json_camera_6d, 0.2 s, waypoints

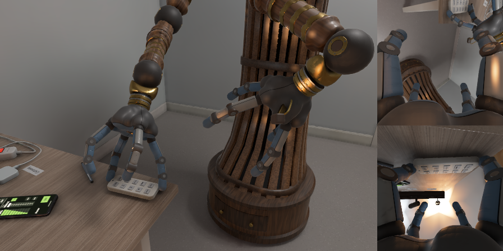R -170 121 698, -20 93 -31, 48 -18 -86, 134, tips 0 -87 179, 115 7 176, 0 67 179, -67 0 179. L 137 11 705, -55 52 66, -82 -17 -55, 195, tips 0 110 179, 110 0 179, 0 -110 179, -110 0 179. Camera 485, -2 -90 -44
{"right": {"position": [-0.170, 0.121, 0.698], "rotation": [0.852, 0.324, 0.411, 0.483, -0.182, -0.856], "gripper": 0.134, "thumb": [0.000, -0.087, 0.179], "index": [0.115, 0.007, 0.176], "middle": [0.000, 0.067, 0.179], "ring": [-0.067, 0.000, 0.179]}, "left": {"position": [0.137, 0.011, 0.705], "rotation": [0.173, 0.837, -0.518, -0.818, -0.171, -0.550], "gripper": 0.195, "thumb": [0.000, 0.110, 0.179], "index": [0.110, 0.000, 0.179], "middle": [0.000, -0.110, 0.179], "ring": [-0.110, 0.000, 0.179]}}

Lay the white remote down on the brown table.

{"right": {"position": [-0.170, 0.125, 0.701], "rotation": [0.852, 0.324, 0.412, 0.483, -0.181, -0.856], "gripper": 0.119, "thumb": [0.000, -0.075, 0.179], "index": [0.096, -0.003, 0.182], "middle": [0.000, 0.067, 0.179], "ring": [-0.067, 0.000, 0.179]}, "left": {"position": [0.137, 0.011, 0.705], "rotation": [0.174, 0.838, -0.518, -0.819, -0.169, -0.548], "gripper": 0.195, "thumb": [0.000, 0.110, 0.179], "index": [0.110, 0.000, 0.179], "middle": [0.000, -0.110, 0.179], "ring": [-0.110, 0.000, 0.179]}}
